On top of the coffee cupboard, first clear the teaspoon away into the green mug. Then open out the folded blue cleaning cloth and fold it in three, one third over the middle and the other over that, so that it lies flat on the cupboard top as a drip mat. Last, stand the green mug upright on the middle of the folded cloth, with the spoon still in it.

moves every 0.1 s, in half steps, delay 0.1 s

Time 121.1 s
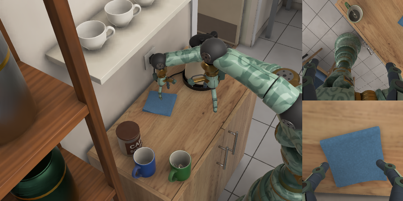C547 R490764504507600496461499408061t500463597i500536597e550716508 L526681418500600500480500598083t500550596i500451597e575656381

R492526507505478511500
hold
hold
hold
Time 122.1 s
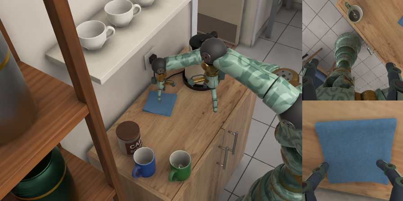C547 R487769506500600500474500404062t500463597i500536597e550719508 L526681418500600500480500598083t500550596i500451597e575656381

R505514496 L500514500500496500500t500491500i500512500
R507532494 L496532501500494500500t500488500
R507536494 L490546503500492500500t500489500i500511500e479514487
R505530494 L489554503501488502500t500492499i500510499e476516489
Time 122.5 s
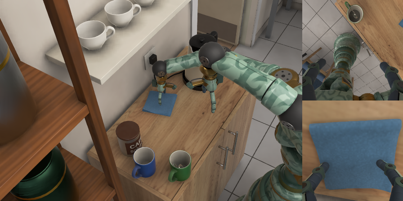C547 R488774505500600500474500404062t500463597i500536597e550720508 L525686419500600500477500597067t500540597i500461597e574657381

R503526497 L489558505501488502500t500493500i500511500
R505520496501498502500 L491558505500488500500t500494500i500511500
R515510481499490502500 L489558505500488500500t500495500i500512500
R527502465499480504500 L489558505500488500500t500494500i500505500
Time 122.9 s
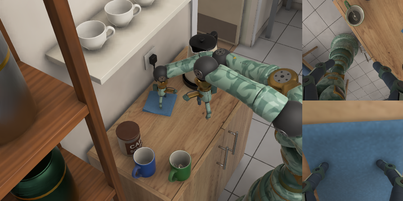C547 R488779505499600500475500403062t500462597i500535596e550722507 L522698420500600500468500595047t500531597i500473597e571659378

R539502449500472506500t500502500 L489558505500488500500t500493500i500505500e472524498
R546502438500466506500 L489560505500488500500t500492500
R551502432498464507500t500503500i500503501 L489558503501486502500t500499500i500508499
R551502432498464507500 L489558505501486502500t500487496i500524491
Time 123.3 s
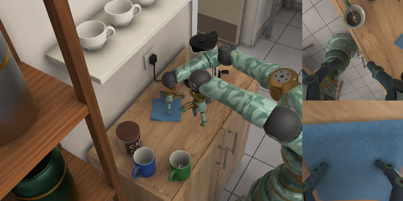C547 R497779492494600499500499400062t500462596i500535597e558721513 L519713422500600500458500591032t500523597i500480597e565664378

R551502432498464507500t500504500 L489558505502488499500t500493499i500509498
R551502432498462507500i500503500 L487558506500488500500t500499500i500493501
R550502431498462507500e508494506 L487558506500488500500
R551502432498462507500t500503501 L489556505500488500500e473536506
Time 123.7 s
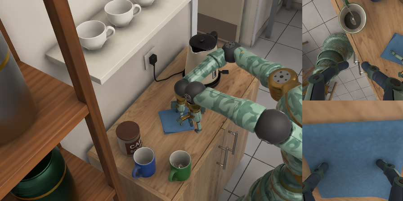C547 R508779478490599495528498404062t500463596i500536597e561720516 L515727424500600500450500587023t500519596i500484596e560670380

R551502432498464507500 L490548503500490500500e475534501
R549502433498464507500i500502499 L494536502501492502500e482528501
R543502443500468506500 L498518501
R535502456499476504500 L502504499
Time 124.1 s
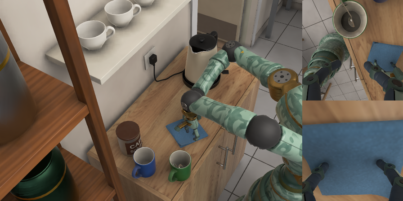C547 R517779465486599491551500414062t500463596i500536597e561720516 L513735424500600500445500584029t500520596i500480596e556675380

R519502473499486502500
hold
hold
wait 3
Ri500502501 L505498496
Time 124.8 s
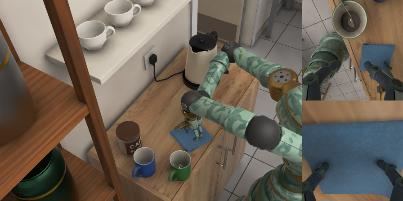C547 R519779461485598490557500417062t500464596i500536596e561721516 L514735425500600500445500584029t500520596i500480596e556675380

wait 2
R504502499i500501500
hold
R503500497t500507500i500496500 L503498497
R503486497t500512500i500489500
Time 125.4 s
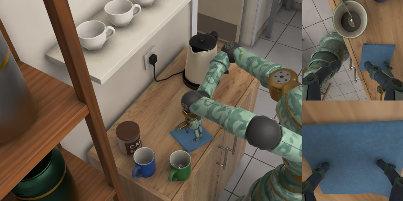C547 R519779461485598490557500418061t500464597i500536597e561721516 L514735424500600500445500584029t500520596i500480596e557675380

R502472493i500488500
R494466473497502505500i500489500
R488468447494502508500t500503500i500495500
R485478429493502511500t500497500i500499500
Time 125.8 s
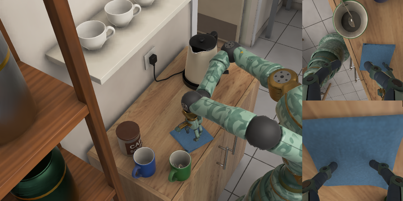C547 R518773457483598488556500417038t500476597i500524597e558720514 L514735424500600500445500584029t500520596i500480596e557675380

R483486424493502512500t500512497i500476492
R486490433493504512500t500502500i500498500
R489492449494502508500t500513497i500486496e468504470
R495494470497500505500t500496501i500510502e480498481
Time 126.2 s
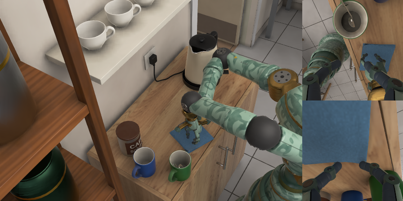C547 R515771442475596484554500416021t500481596i500513595e549722506 L514735424500600500445500584029t500520596i500480596e557674380

hold
Ri500510502
hold
hold
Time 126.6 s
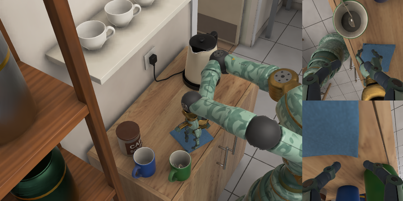C547 R514770440474595483554500416030t500479596i500520596e548722505 L514735424500600500445500584029t500520596i500480596e557674380

hold
R502500499
hold
R502500499
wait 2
R504516499
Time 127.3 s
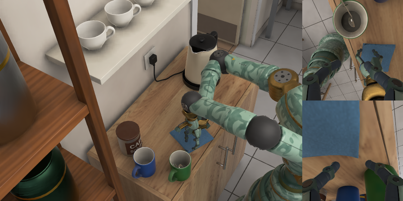C547 R514771440474595483554500416033t500478596i500522597e548722506 L514735424500600500445500584029t500520596i500480596e557674380

R504534499
R504534499
R501526498
R501514498
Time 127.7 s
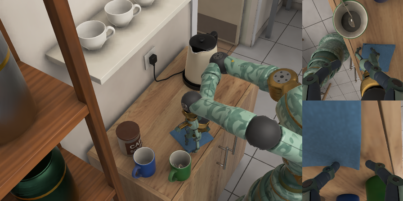C547 R514777440474595483554500416033t500478596i500522597e549725505 L514735424500600500445500584029t500520596i500480596e557674380

hold
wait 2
Rt500505500i500495500
hold
Rt500505500i500495500
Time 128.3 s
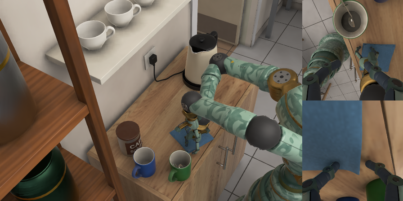C547 R514778440474595483554500416029t500480596i500520597e548726505 L514735424500600500445500584029t500520596i500480596e557674380

Rt500505500i500495500
Rt500505500i500495500
Rt500505500i500495500
Rt500505500i500495500
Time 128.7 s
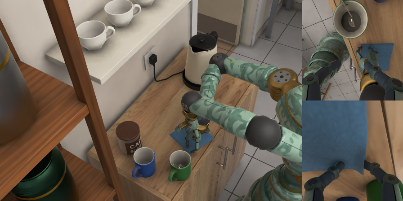C547 R514778440474595483554500416019t500485597i500515597e549725505 L514735424500600500445500584029t500520596i500480596e557674380

Rt500505500i500495500
Rt500505500i500495500
Rt500506500i500495500
Rt500506500i500495500
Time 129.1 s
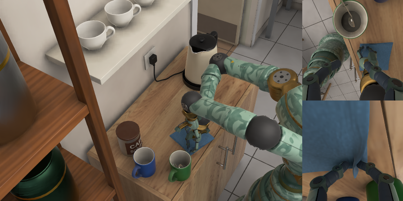C547 R514778440474595483554500416006t500492597i500509597e549725505 L514735424500600500445500584029t500520596i500480596e557674380

Rt500506500i500495500
R502498499t500506500i500494500
Rt500506499i500493499
Rt500506499i500491499
